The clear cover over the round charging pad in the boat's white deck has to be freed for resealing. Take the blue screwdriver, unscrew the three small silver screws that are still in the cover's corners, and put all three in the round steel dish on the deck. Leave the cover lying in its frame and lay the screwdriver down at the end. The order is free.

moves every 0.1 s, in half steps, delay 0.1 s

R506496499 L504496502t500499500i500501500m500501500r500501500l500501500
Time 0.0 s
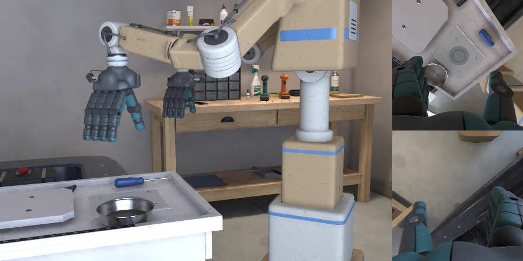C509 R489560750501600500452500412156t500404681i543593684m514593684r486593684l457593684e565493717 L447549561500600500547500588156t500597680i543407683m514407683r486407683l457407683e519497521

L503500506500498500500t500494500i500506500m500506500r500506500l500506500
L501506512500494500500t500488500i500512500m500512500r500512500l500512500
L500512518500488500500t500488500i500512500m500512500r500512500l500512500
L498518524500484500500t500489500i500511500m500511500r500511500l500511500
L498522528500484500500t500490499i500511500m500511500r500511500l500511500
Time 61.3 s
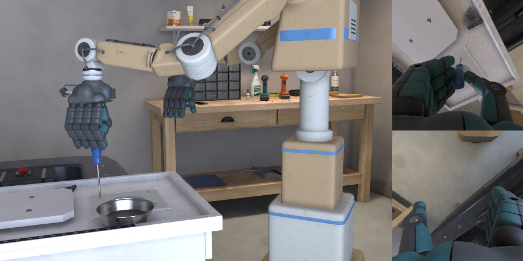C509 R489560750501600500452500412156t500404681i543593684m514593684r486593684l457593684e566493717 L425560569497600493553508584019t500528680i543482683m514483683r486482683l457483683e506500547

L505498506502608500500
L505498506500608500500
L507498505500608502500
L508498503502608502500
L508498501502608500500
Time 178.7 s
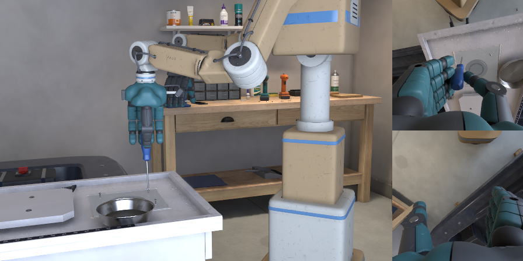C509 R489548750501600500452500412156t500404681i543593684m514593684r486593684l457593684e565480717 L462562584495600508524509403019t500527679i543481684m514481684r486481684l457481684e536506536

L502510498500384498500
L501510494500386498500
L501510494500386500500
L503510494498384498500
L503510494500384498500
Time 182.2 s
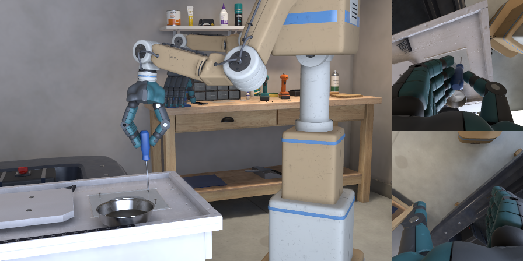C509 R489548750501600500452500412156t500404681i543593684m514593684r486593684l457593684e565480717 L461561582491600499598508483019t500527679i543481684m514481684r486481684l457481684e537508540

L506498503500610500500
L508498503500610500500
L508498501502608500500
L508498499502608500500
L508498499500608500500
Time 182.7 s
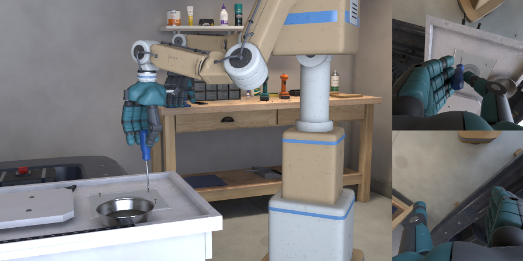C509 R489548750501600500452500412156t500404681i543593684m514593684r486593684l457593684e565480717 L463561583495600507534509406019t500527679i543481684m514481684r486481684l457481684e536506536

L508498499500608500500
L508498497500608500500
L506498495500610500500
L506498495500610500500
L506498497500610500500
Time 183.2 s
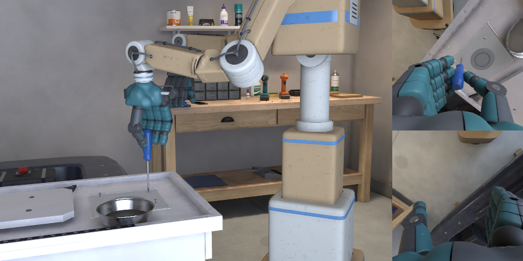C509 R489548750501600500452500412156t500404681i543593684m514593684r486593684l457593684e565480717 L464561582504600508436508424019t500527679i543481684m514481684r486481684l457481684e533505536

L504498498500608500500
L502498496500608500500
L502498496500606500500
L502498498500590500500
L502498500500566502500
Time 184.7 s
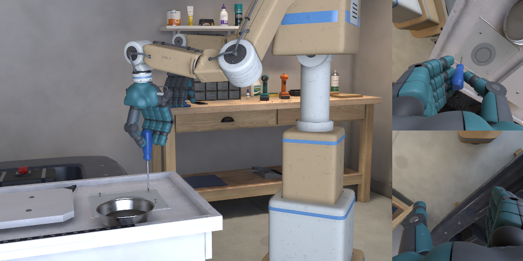C509 R489548750501600500452500412156t500404681i543593684m514593684r486593684l457593684e565480717 L464561583502600508445508417019t500526679i543481684m514481684r486481684l457481684e534505536

L500510500500384500500
L500510498498384498500
L500510498500386498500
L500510498500386498500
L502510496500384498500
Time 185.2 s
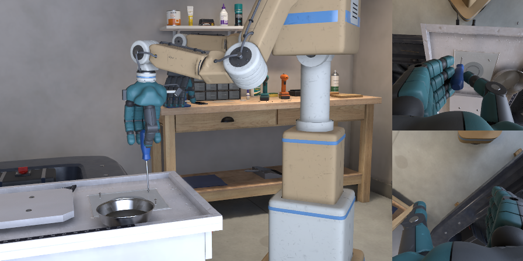C509 R489548750501600500452500412156t500404681i543593684m514593684r486593684l457593684e565480717 L462561583493600506553509416019t500526679i543481684m514481684r486481684l457481684e537507537

L502510496500384498500
L501510494500386498500
L501510494500386498500
L503510494500386500500
L505510493498384500500
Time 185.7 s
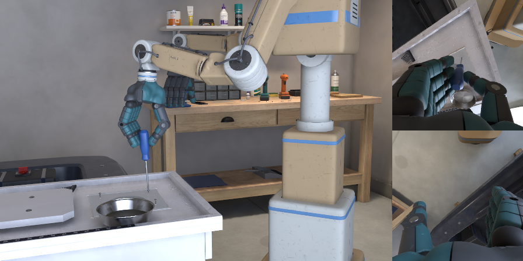C509 R489548750501600500452500412156t500404681i543593684m514593684r486593684l457593684e565480717 L461561582491600498600509504019t500526679i543481684m514481684r486481684l457481684e537509542

L507510493500384498500
L508510495500386498500
L508510495500386500500
L508510495500384500500
L508510495500384500500
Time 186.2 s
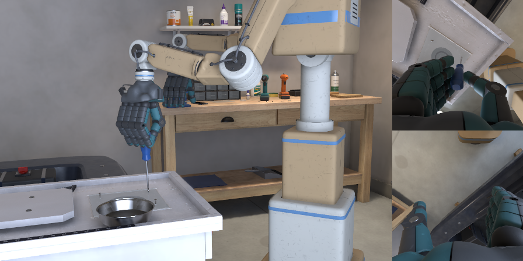C509 R489548750501600500452500412156t500404681i543593684m514593684r486593684l457593684e565480717 L462561581498600492546509588019t500527679i543481684m514481684r486481684l457481684e533508545

L508510497500386500500
L510510499500386500500
L510510499500388500500
L508510497500404500500
L506510497500426500500
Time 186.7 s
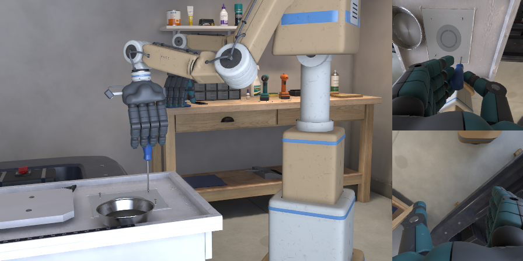C509 R489548750501600500452500412156t500404681i543593684m514593684r486593684l457593684e565480717 L463561581506600494449508586019t500527679i543481684m514481684r486481684l457481684e531506543

L506510499500456500500
hold
hold
L504502498498518500500
L502498498500544500500
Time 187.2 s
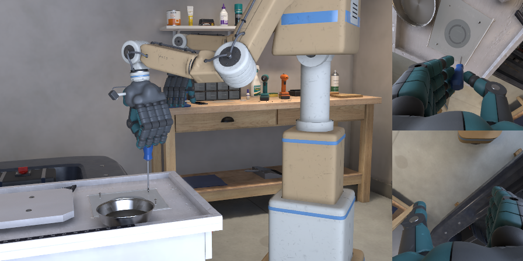C509 R489548750501600500452500412156t500404681i543593684m514593684r486593684l457593684e565480717 L463561581507600496432508573019t500527679i543481684m514481684r486481684l457481684e530506543

L500498498500572500500
L500498500500596502500
L500498502500606502500
L498498502500606502500
L498498504502608502500
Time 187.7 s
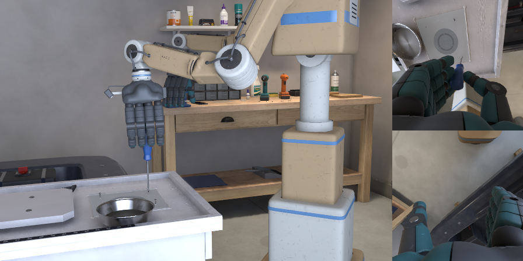C509 R489548750501600500452500412156t500404681i543593684m514593684r486593684l457593684e565480717 L462561580502600491507508599019t500526679i543481684m514481684r486481684l457481684e533508544

L498498504502610500500
L499498506500610502500
L501498508500608502500
L503498506500608502500
L503498506502610500500
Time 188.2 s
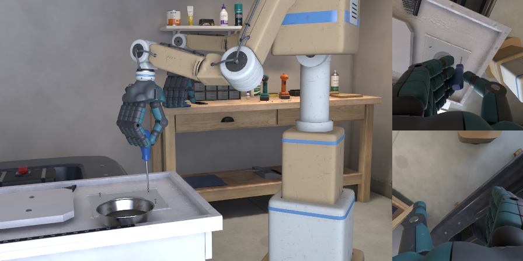C509 R489548750501600500452500412156t500404681i543593684m514593684r486593684l457593684e565480717 L461561581493600494589509544019t500526679i543481684m514481684r486481684l457481684e536509542

L505498506502608500500
L505498506502608500500
L507498505502610500500
L506498503502608502500
L508498503500608502500
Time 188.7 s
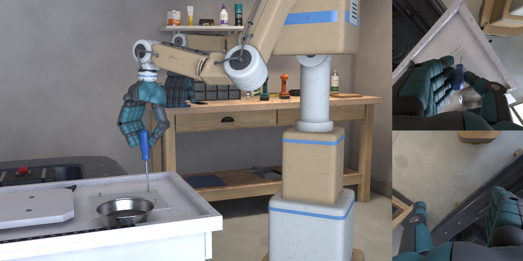C509 R489548750501600500452500412156t500404681i543593684m514593684r486593684l457593684e565480717 L462561583492600503582508444019t500526679i543481684m514481684r486481684l457481684e538507537

L508498501500610500500
L508498501500610500500
L506498499502608500500
L508498497500608500500
L508498497500608500500
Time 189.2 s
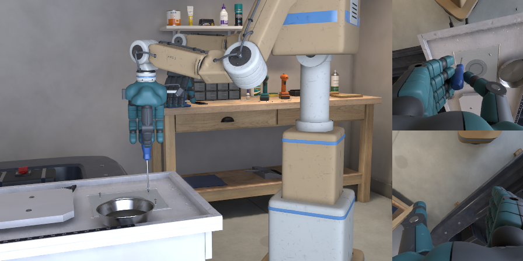C509 R489548750501600500452500412156t500404681i543593684m514593684r486593684l457593684e565480717 L463561583498600509493509401019t500526679i543481684m514481684r486481684l457481684e535505535

L506498497500610500500
L506498497500610500500
L506498495500610500500
L504498496500608500500
L502498496500608500500
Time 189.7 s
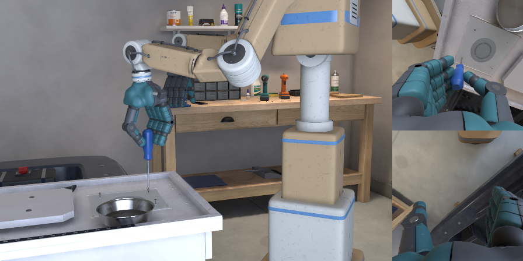C509 R489548750501600500452500412156t500404681i543593684m514593684r486593684l457593684e565480717 L464561582507600506410509457019t500526679i543481684m514481684r486481684l457481684e532504538

L502498498500606502500
L502498498500590502500
L502498498500564500500
L502504500498516500500
L504510504498466500500
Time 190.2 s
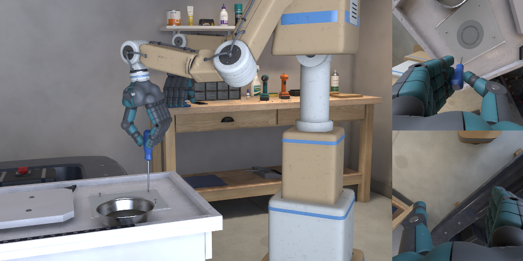C509 R489548750501600500452500412156t500404681i543593684m514593684r486593684l457593684e565480717 L464561581509600500406509532019t500526679i543481684m514481684r486481684l457481684e530505541

L504510504498424500500
L504510502498400500500
L504510502498390500500
L504510502500386500500
L502510502500386498500
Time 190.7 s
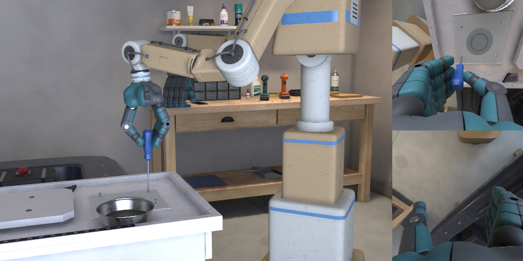C509 R489548750501600500452500412156t500404681i543593684m514593684r486593684l457593684e565480717 L464561583506600506411508455019t500526678i543481684m514481684r486481684l457481684e532505537

L502510500498386498500
L500510500498386498500
L502510500500386498500
L500510500500386498500
L500510498498386498500
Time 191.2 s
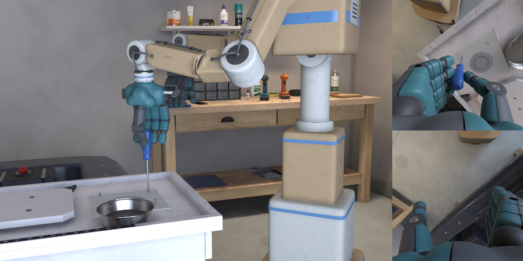C509 R489548750501600500452500412156t500404681i543593684m514593684r486593684l457593684e565480717 L463561584498600509493509401019t500526678i543481684m514481684r486481684l457481684e536506536

L500510498498384498500
L502510498500384498500
L502510496500386500500
L501510494500386500500
L503510494500384498500
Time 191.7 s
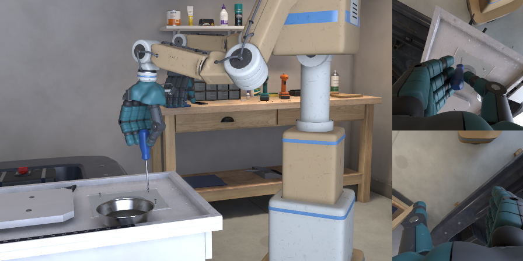C509 R489548750501600500452500412156t500404681i543593684m514593684r486593684l457593684e565480717 L461561583491600503583509444019t500526678i543481684m514481684r486481684l457481684e537508539

L503510494500384498500
L503510494500386498500
L503510494500386498500
L505510493500384500500
L508510495500384500500
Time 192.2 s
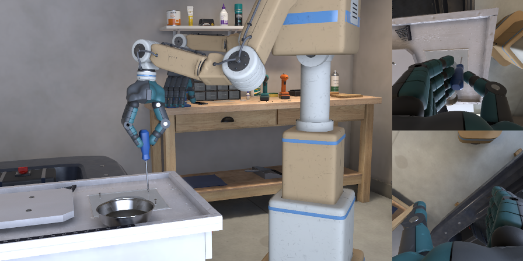C509 R489548750501600500452500412156t500404681i543593684m514593684r486593684l457593684e565480717 L461561582493600494589509544019t500526678i543481684m514481684r486481684l457481684e535508543

L508510495500384498500
L508510495500386500500
L510510495500386500500
L510510497500386500500
L508510499500384500500
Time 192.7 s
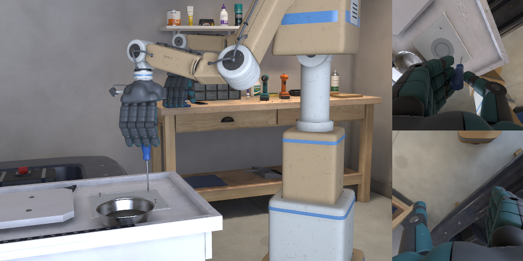C509 R489548750501600500452500412156t500404681i543593684m514593684r486593684l457593684e565480717 L462561581501600492507508599019t500526678i543481684m514481684r486481684l457481684e532507545

L508510499500388500500
L508510497500404500500
L508510497500426500500
L506510497500456500500
hold
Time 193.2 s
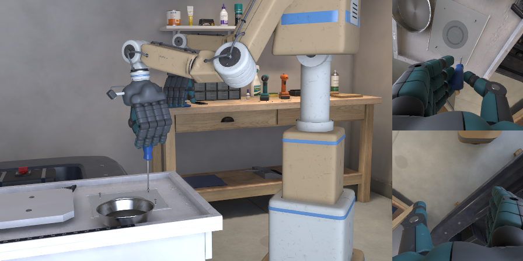C509 R489548750501600500452500412156t500404681i543593684m514593684r486593684l457593684e565480717 L463561581507600496432508573019t500526678i543481684m514481684r486481684l457481684e530506543

hold
L504502498498518500500
L502498498500544500500
L500498500500572500500
L500498500500596502500
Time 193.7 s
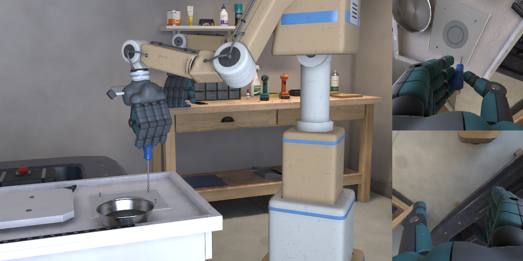C509 R489548750501600500452500412156t500404681i543593684m514593684r486593684l457593684e565480717 L463561580507600494449508586019t500526679i543481684m514481684r486481684l457481684e530506544

L500498502500606502500
L498498502500608502500
L498498504502608502500
L498498504502610502500
L499498506500610502500
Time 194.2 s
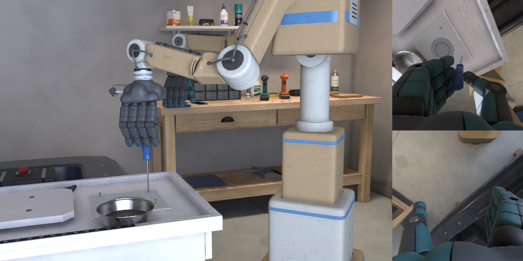C509 R489548750501600500452500412156t500404681i543593684m514593684r486593684l457593684e565480717 L462561581498600492547508588019t500526679i543481684m514481684r486481684l457481684e534508544

L501498506500608502500
L503498506500608500500
L503498506502608500500
L505498506502608500500
L505498506502610502500
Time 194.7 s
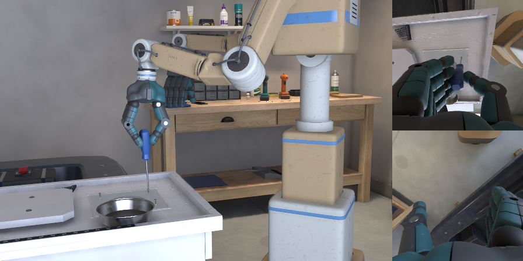C509 R489548750501600500452500412156t500404681i543593684m514593684r486593684l457593684e565480717 L461561582492600497600508504019t500526679i543481684m514481684r486481684l457481684e537508540

L507498505502610502500
L506498503500608500500
L506498501500608500500
L506498501502608500500
L508498501502608500500
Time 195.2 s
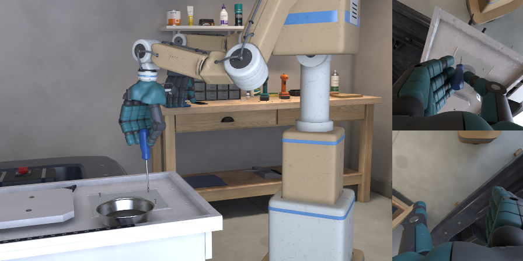C509 R489548750501600500452500412156t500404681i543593684m514593684r486593684l457593684e565480717 L462561583493600506553509416019t500526679i543481684m514481684r486481684l457481684e537506536

L510498499500610500500
L508498497500610500500
L508498497500610500500
L506498497500610500500
L506498497500608500500
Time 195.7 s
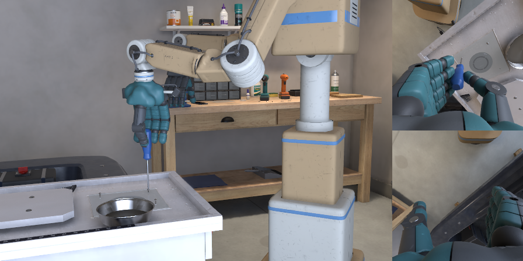C509 R489548750501600500452500412156t500404681i543593684m514593684r486593684l457593684e565480717 L464561583502600509453509412019t500526679i543481684m514481684r486481684l457481684e534505536

L506498495500608500500
L504498496500610500500
L502498496500610500500
L502498498500606502500
L502498498500590502500
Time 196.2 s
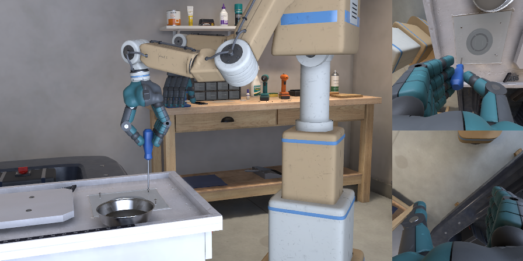C509 R489548750501600500452500412156t500404681i543593684m514593684r486593684l457593684e565480717 L464561581509600503400509496019t500526679i543481684m514481684r486481684l457481684e531505539

L502498498500564500500
L502504500500514500500
L504510502498466500500
L506510501498426500500
L504510504498400500500
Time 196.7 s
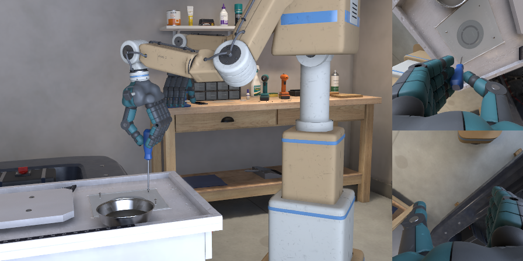C509 R489548750501600500452500412156t500404681i543593684m514593684r486593684l457593684e565480717 L464561581509600501401508514019t500526678i543481684m514481684r486481684l457481684e531505540

L502510502498388500500
L502510502500388498500
L502510500500386498500
L502510500498386498500
L502510502498386498500
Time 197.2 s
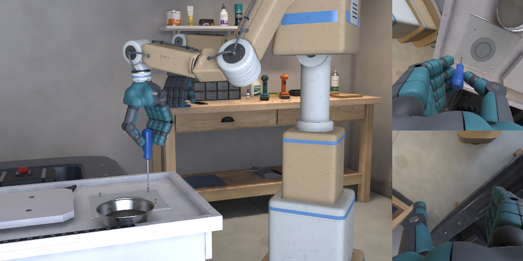C509 R489548750501600500452500412156t500404681i543593684m514593684r486593684l457593684e565480717 L464561583504600508429509430019t500526678i543481684m514481684r486481684l457481684e533505536

L502510502500386498500
L502510500500384498500
L500510498498384498500
L500510498498384498500
L500510496500386498500
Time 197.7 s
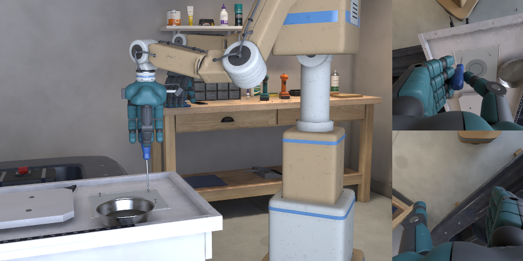C509 R489548750501600500452500412156t500404681i543593684m514593684r486593684l457593684e565480717 L462561584494600507535508407019t500526678i543481684m514481684r486481684l457481684e536507537

L502510496500386498500
L501510494500384500500
L503510494500384500500
L503510494500386498500
L503510494500386498500
